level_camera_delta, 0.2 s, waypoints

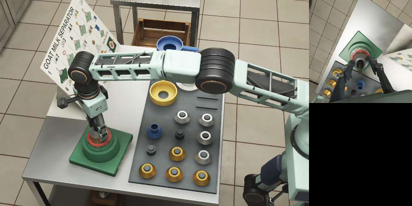R -200 1031 734, 1 100 0, -59 0 81, 55. Base. Camera 2028, -1 78 63, 100 2 0

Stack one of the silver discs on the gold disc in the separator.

R500512500500502501495 B500500500
